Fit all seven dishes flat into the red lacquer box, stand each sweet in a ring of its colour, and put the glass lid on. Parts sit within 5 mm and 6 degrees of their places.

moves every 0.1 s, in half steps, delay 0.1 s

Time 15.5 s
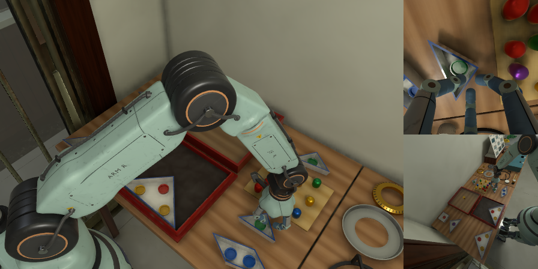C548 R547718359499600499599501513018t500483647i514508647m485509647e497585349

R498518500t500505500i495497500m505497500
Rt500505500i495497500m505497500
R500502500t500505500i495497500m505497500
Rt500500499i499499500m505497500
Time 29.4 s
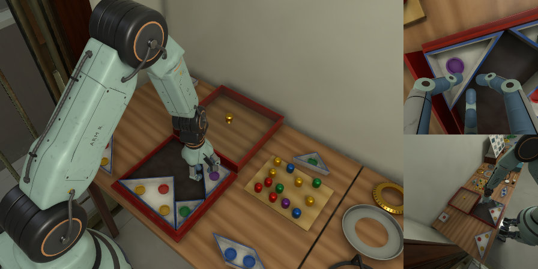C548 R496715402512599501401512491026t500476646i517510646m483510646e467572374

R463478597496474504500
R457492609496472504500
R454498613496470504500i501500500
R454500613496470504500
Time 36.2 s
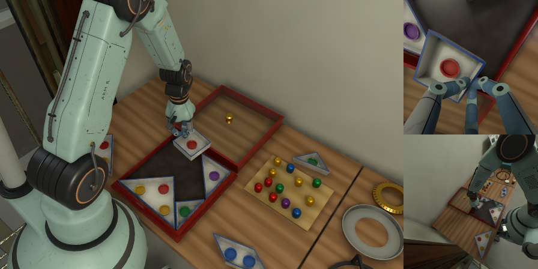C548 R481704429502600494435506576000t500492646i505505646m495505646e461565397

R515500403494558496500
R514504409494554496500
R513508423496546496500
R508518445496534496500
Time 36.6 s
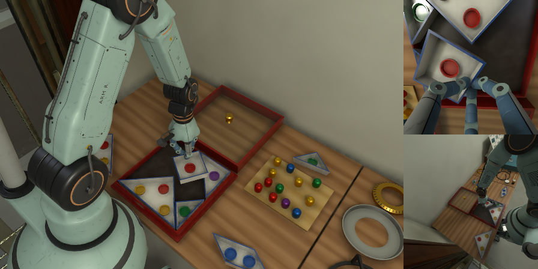C548 R484705408501599489474510596000t500492646i505505646m495505646e464561389

R504524470496518498500
R501516488498508498500
hold
hold
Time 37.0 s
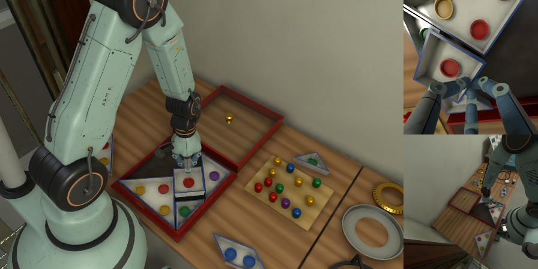C548 R485709399500599488491512599000t500492646i505505646m495505646e467563389

R500510500496500500500
R502520500
R502524500
R502524500498500500500
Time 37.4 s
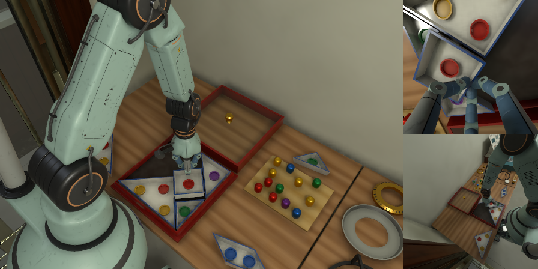C548 R485711399500599486491514599000t500492646i505505646m495505646e469565391

R502524500
R500524500
R500520498
R500516498
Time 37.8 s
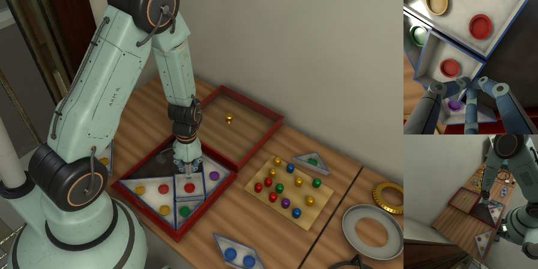C548 R486716399500599486491514599000t500492646i505505646m495505646e472569394

R502508500
hold
hold
R500502500t500521486i476485479m524485479
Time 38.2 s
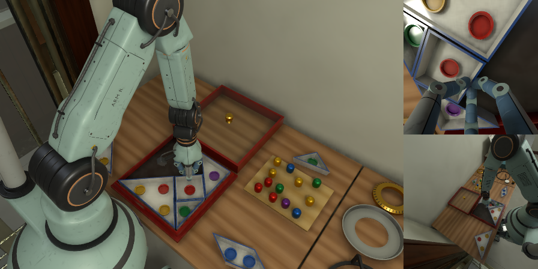C548 R486718399500599486491514599000t500492646i505505646m495505646e473571396

Rt500508496i491494494m509494494
Rt500499500i501500500m499500500
Rt500497500i502502500m497502500
R500500500t500495500i504502500m496502500
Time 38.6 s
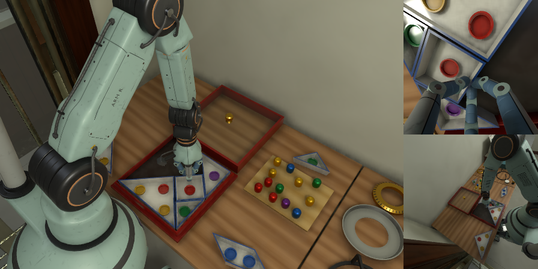C548 R486718399500599486491514599002t500489647i507506646m494506646e473571396

R498496500t500487499i511505500m489505500
R496480502i511505500m489505500
R488464507502500500500t500493500
R457458521
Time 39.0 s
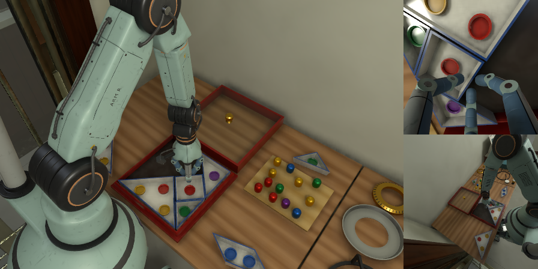C548 R485716400500599486491514599024t500478646i516510646m484510646e472569395

R425464539502498500500t500501501m498500501
R403480553504498500500t500501500i501500500
R392494558506498502500
R390500558506498504500
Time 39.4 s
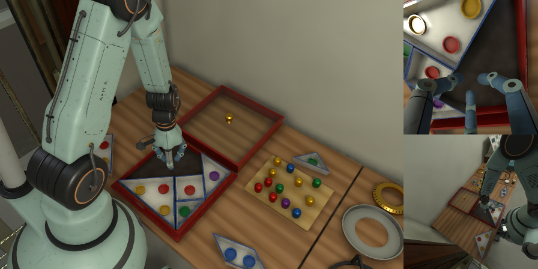C548 R469709408502599488490512599028t500478647i519511646m481511647e460563395

R386500558506498504500
R386502560506498502500
R386502560506498502500
R388502560506498504500
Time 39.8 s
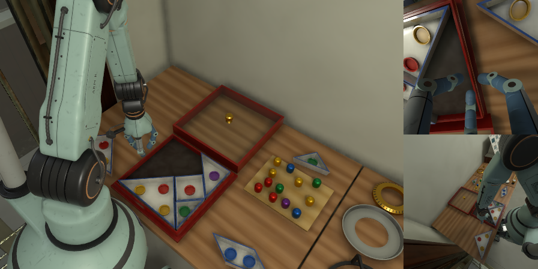C548 R445709421502600492489508599028t500478646i519511646m481511647e446563401

R388502558506498504500
R386502560506496502500
R386502562506496502500
R392504558504498504500
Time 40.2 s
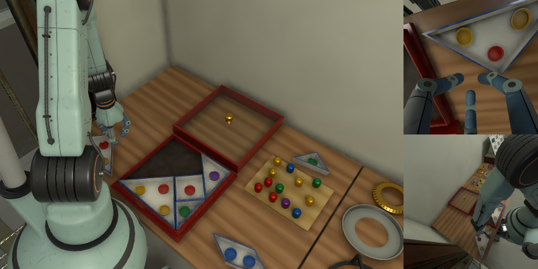C548 R421709434502600496486504599028t500478646i519511646m481511647e432565406

R401506553504498504500
R427514539
R455520523504500502500
R479514511
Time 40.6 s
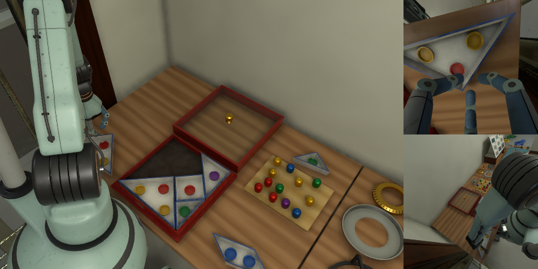C548 R403712444501600498485502599028t500478646i519511646m481511647e420570411

hold
hold
hold
R500514500t500504500i496498500m505497499
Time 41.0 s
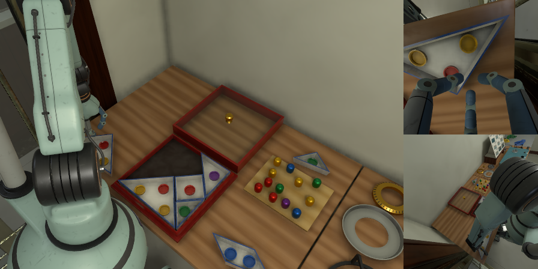C548 R401713445500600499485501599028t500478646i519511646m481511647e419571412

R500526500
R500532500t500504500i496497500m505497500
R502534500t500505500i496497500m504498500
R502526500i496497500m504498500
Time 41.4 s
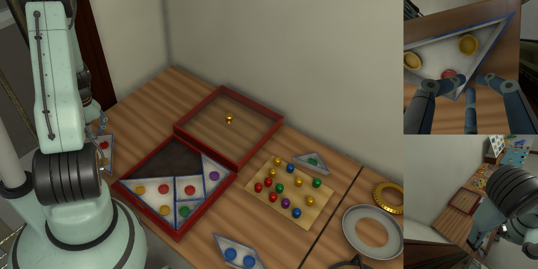C548 R401718445500600499485501599018t500482646i515509646m486508646e418575415

R500518500t500504500i496498500m504498500
Rt500505500i496498500m504498500
R500502500i496498500m504498500
Rt500505500i496497500m504497500
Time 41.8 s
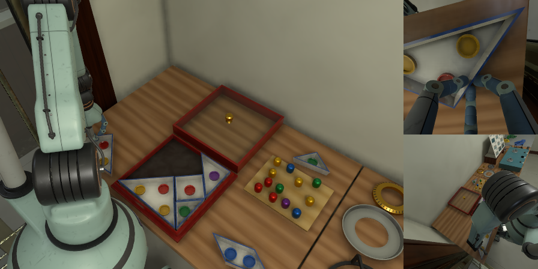C548 R401721445500600499485501599008t500488647i511506647m490506647e417578418

Rt500499500i496497500m504497500
Ri495497500m505497500
Rt500502499i498498499m502498499
Rt500514494i486492490m514491490
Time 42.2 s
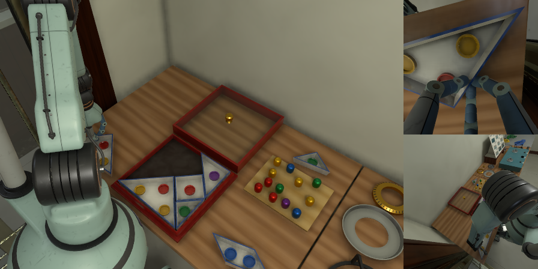C548 R401721445500600499485501599004t500487647i507505648m493505648e417578418

R500500500496500498500t500524487i475485479m525485478
R500496504478500496500t500529480i468481469m532481468
R499490508462500495500m531481470
R498476504472500498500i469482471
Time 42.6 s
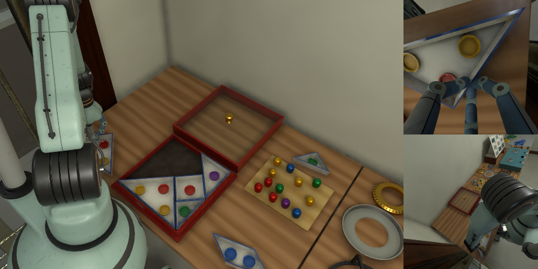C548 R401721445503599488485512598000t500491646i505504646m495504646e417579419

R502458500
R514434493500508500500
R529422486502520498500i470481471
R556436474502534498500
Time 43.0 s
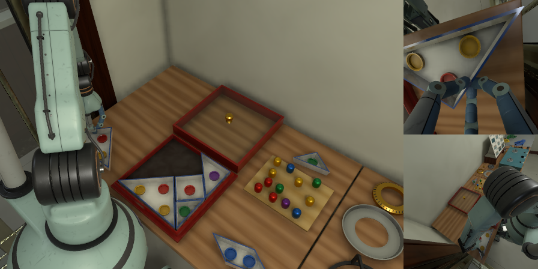C548 R403710445502598481490519598000t500491646i505504646m495504646e419576416

R578462467504548498500
R590482462504556500500
R589494460504558500500
R591500460502558498500
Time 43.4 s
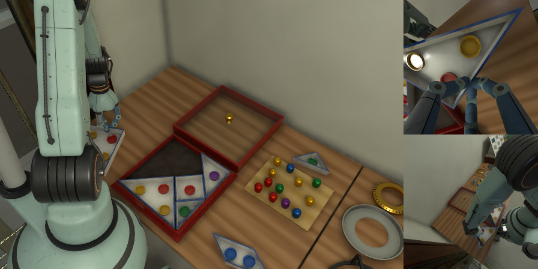C548 R420703437496599485526516595000t500491646i505504646m495504646e430565406

R593500457500558500500
R595500457500560500500
R593498459500560500500
R591498460500558502500
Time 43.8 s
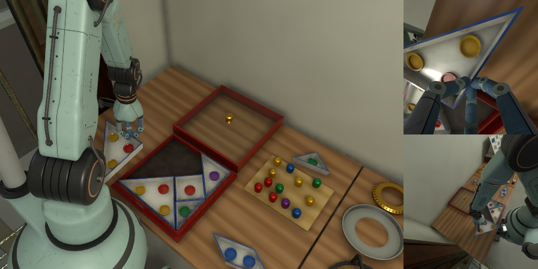C548 R440703428490599489565514574000t500491646i505504646m495504646e443562400

R591498460498558504500
R593500459496558504500
R591500460496556504500
R584504462496552504500
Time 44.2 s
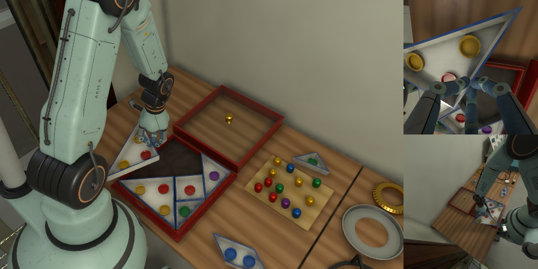C548 R459703419484599494590517540000t500491646i505504646m495504646e455560394

R572510469496546504500
R549518479496532502500
R529524488496518502500
R512516495
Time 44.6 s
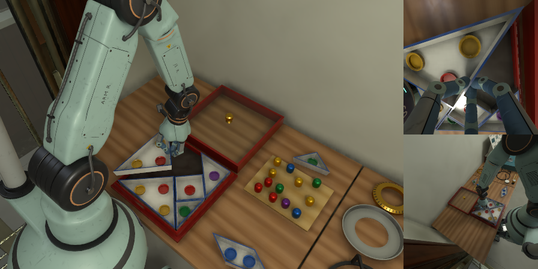C548 R472706413480598498597520511000t500491646i505504646m495504646e465562391

hold
R500498500
R500498500500500500500
R500502502
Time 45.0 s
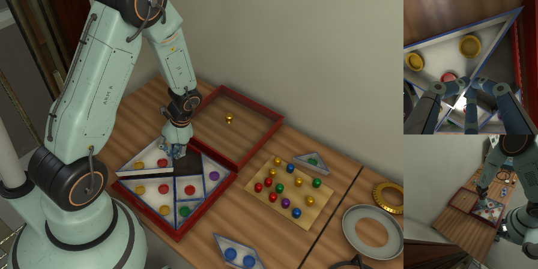C548 R473707413480598497597520509000t500491646i505504646m495504646e467564392

R500514504502502500500
R500526504502504502500
R498530502502502502500
R500526502
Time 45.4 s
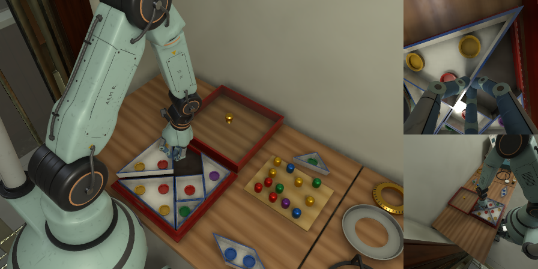C548 R473712414480598499598520508000t500491646i505504646m495504646e468566394

R500524500
R500522498
R500520498
R500514500
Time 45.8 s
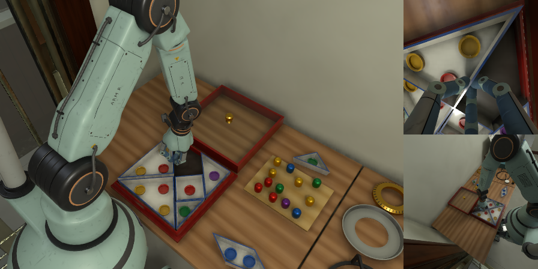C548 R473717414480598499598520508000t500491646i505504646m495504646e471571397

R500508500
hold
hold
R498500500t500521487i476485480m524485480
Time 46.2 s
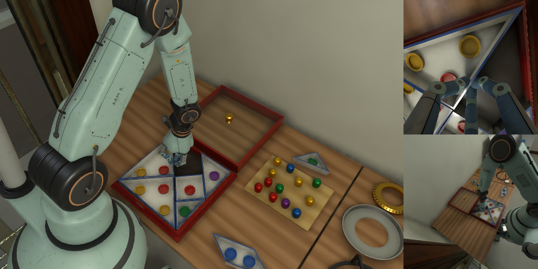C548 R473719414480598499598520508000t500491646i505504646m495504646e473572398

R498502500t500508496i491494494m509494494
R498500498t500499500i501500500m499500500
Rt500497500i503502500m497502500
R500500500t500495500i504502500m496502500
R502496500t500487499i511506500m489506500
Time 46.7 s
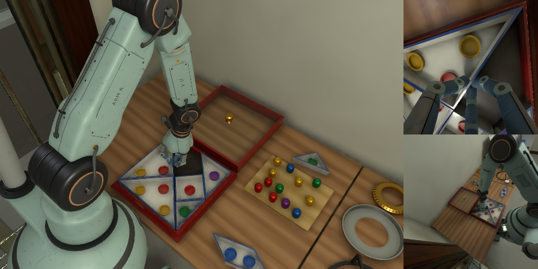C548 R473719414480598499598520508004t500488647i507505646m494505646e472572398

R504480500500502500500t500489500m489505501
R514462499498508498500t500494500
R550458499494528496500
R588466498492548497500t500501500i502500501
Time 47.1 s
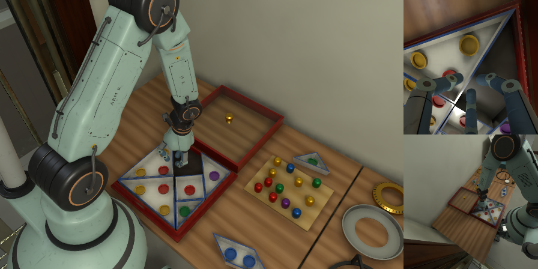C548 R475714414480598499598520505026t500477646i517511646m483511647e471569396

R614480498490560495500m499500500
R628492497487568493500i501500500
R628500497487570493500
R628500497489570493500
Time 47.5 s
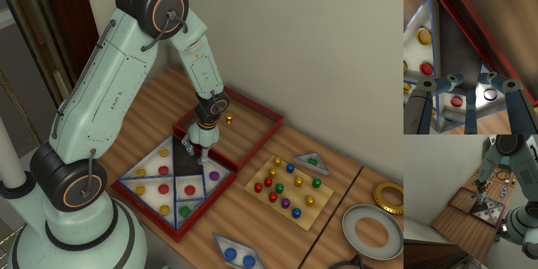C548 R497709413483599500592515463028t500478647i519511647m482511647e477569390

R628500497489570493500
R630502497491570493500
R630502497491570493500
R630502497493570490500
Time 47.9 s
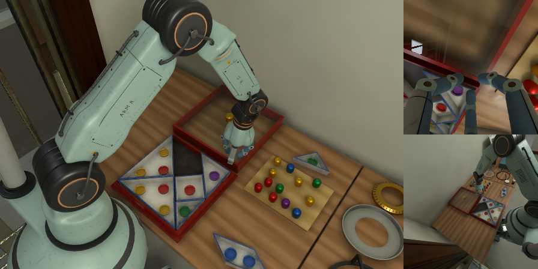C548 R525710412488599500561507421028t500478647i519511646m482511647e488577387

R628502497493570490500
R628500497495572492500
R628500499495570492500
R628502499495570490500
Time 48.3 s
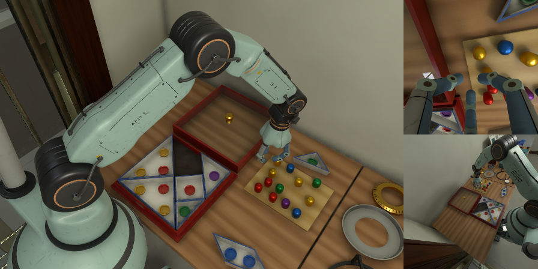C548 R554710411492600499511500401028t500478647i519511646m482511647e500589385

R622504498497568492500
R610508498499562492500
R584514500500546494500
R552520500500528496500
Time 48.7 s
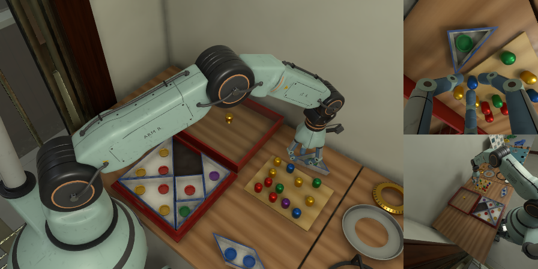C548 R580710411497600499462498408028t500478647i519511646m482511647e510607383

R524514502500514496500
hold
R500500502
hold
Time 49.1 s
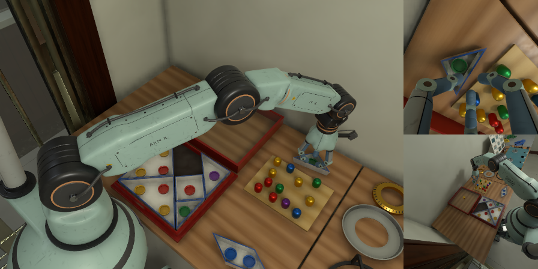C548 R588713410499600499449499414028t500478647i519511646m482511647e513617383

R500504500t500505500i496498500m505497500
R500514502
R500524502502498500500t500505500i496498500m505497499
R500532502t500505500i496497500m505497499
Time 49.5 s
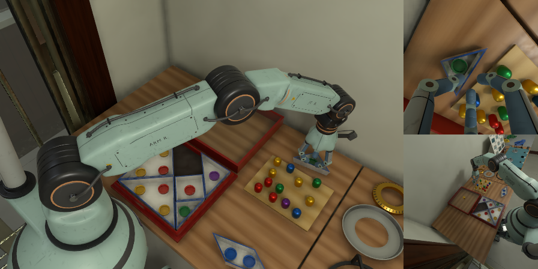C548 R588714411499600499450499414022t500481647i517510646m484509647e513617383

R500534500t500505500i496497500m505497500
R500528500t500505500i496497500
R500518500t500505500i496498500m504497500
Rt500505500i496498500m505497500
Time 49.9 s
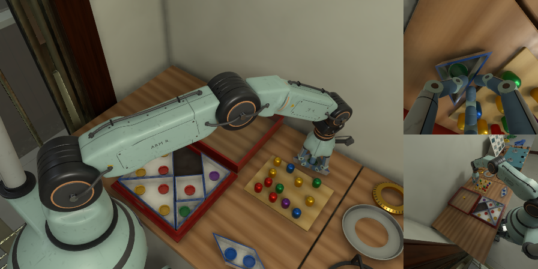C548 R588721411499600500450499413010t500487647i512507647m490506647e514622383

R500502500t500499500i496498500m503498500
Rt500499500i495497500m500500499
Rt500499499i495497499
Ri495496499
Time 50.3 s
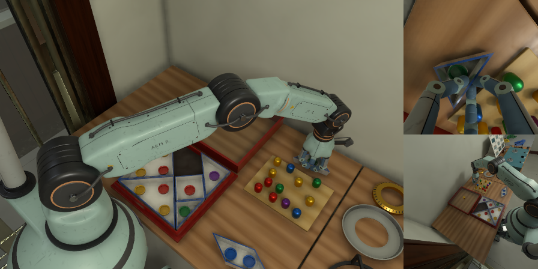C548 R588722411499600500450500413006t500488647i509506647m492505647e514622383

Rt500512494i487492491m514491492
Rt500522488i476486480m526484481
R500496500t500528481i469482469m533480470
R500478500502500498500i470482470
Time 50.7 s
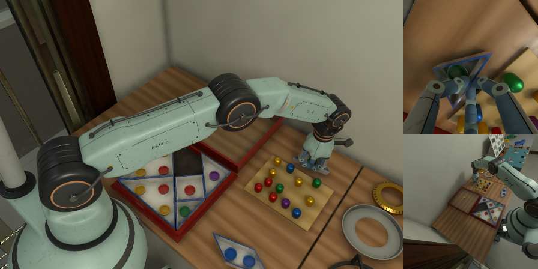C548 R588722411499600500450500413000t500489646i505504646m494504646e514622383

R498458498506498496500m531482471
R484432499508488495500t500526482
R468422498508476495500
R450438499506460496500
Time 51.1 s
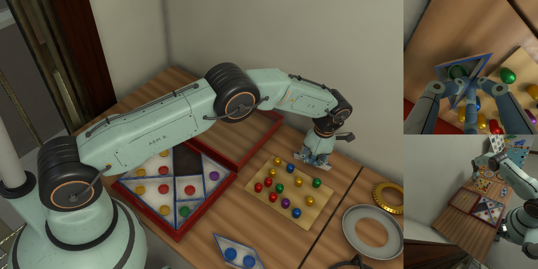C548 R586714411502600503454504412000t500490646i505503646m495503645e512612382

R434466499500446496500
R428488501496438498500
R424496501496436500500
R424500501496438500500
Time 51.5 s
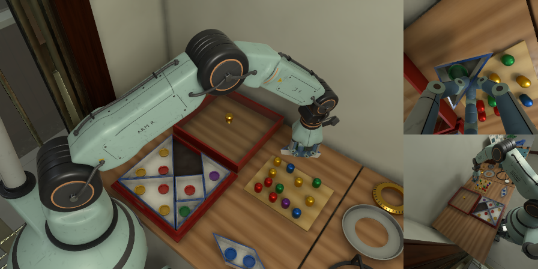C548 R573705411503600506489506401000t500490646i505503646m495503645e504593382

R424498499494438500500
R426500501494438500500
R426500501496436500500
R424500501496436502500
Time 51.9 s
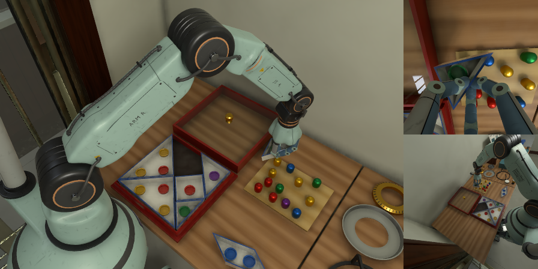C548 R557705411501600503536502407000t500490646i505503646m495503645e497583383

R424498499496436502500
R426498501496438502500
R424500499498438502500
R424500501498438504500
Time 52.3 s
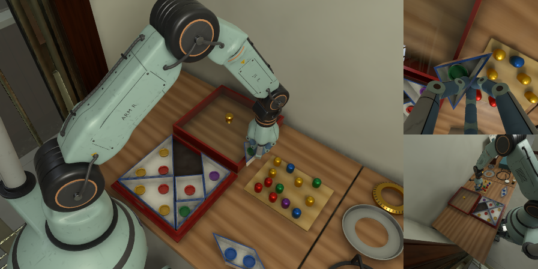C548 R540704411500600501575501434000t500490646i505503646m495503645e489576385

R424500501496436504500
R426500501496436504500
R426500499498438504500
R424498499498438504500
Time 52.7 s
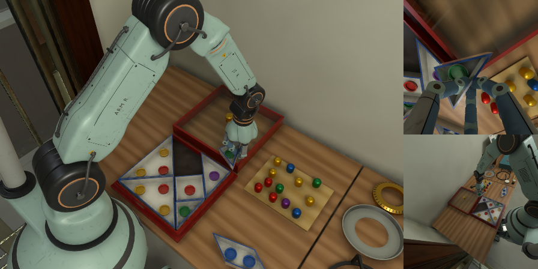C548 R524705411498600498597502475000t500490646i505503646m495503645e482571386

R424498501498438506500
R426500501498438506500
R426500501498436506500
R426500499500438506500
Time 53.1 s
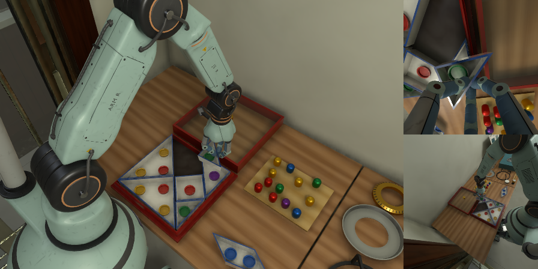C548 R507704411496600496597505523000t500490646i505503646m495503645e475566387

R428500499500440506500
R430504501500442506500
R438508502498450506500
R458518501500464504500
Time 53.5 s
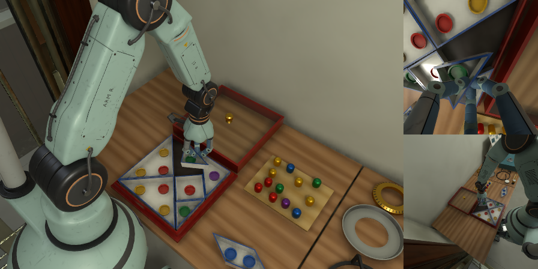C548 R491705411495600494577508564000t500490646i505503646m495503645e468563389

R476524500500478504500
R490518499
R496506500
hold
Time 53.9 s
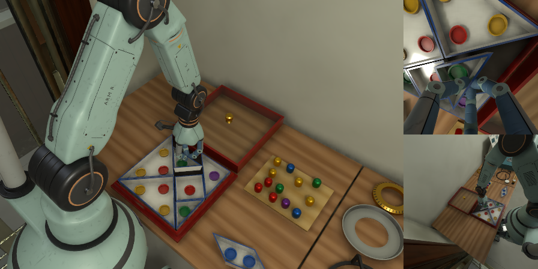C548 R485709411494599492563510577000t500490646i505503646m495503645e468565392

hold
R502510500
R502520500502500498500
R502524500
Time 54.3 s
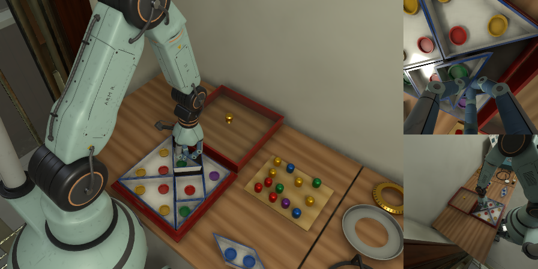C548 R485710411493599492564510577000t500490646i505503646m495503645e469566392

R500524500
R500524500
R498524498
R498520498
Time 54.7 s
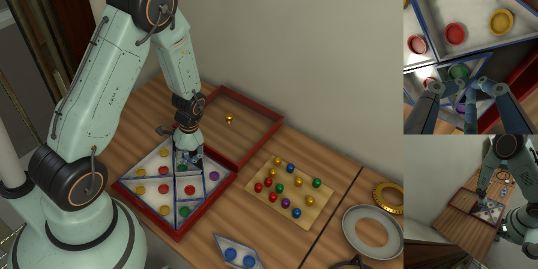C548 R485715411494600493564509577000t500490646i505503646m495503645e471569396

R498516498
hold
R500502500
hold
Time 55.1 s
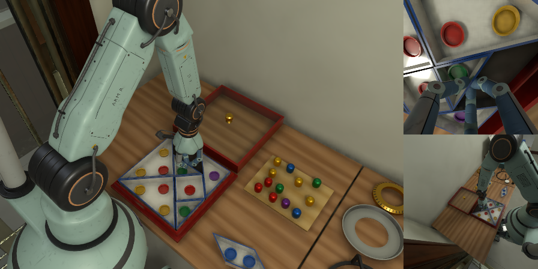C548 R485718410494600493564509577000t500490646i505503646m495503645e473572398

hold
R500500500t500514493i483490488m517490488
R500502500t500501500i499500500m501500500
Rt500498500i502501500m498501500
R500498498t500496500i503502500m497502500
Rt500490500i510505500m490505500
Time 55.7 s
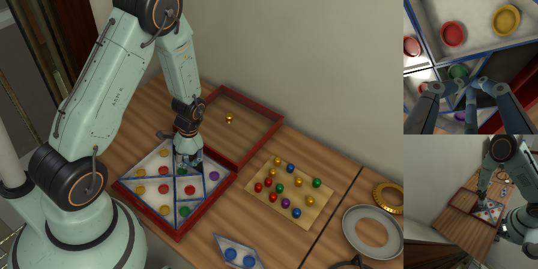C548 R485719411494600493564509577003t500488647i506505647m493505646e473572398

R500496500t500487499i511506500m489505500
R502482498t500493500i510505500m491505501
R505464492m495503501
R523458462500496500500
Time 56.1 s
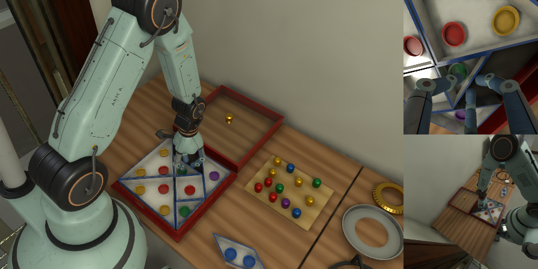C548 R485717410494600493564509577025t500477646i516510646m484509646e472570396

R541462433502492500500m498501500
R554478410504488498500
R561492402502488498500m499500500
R563498397502488498500
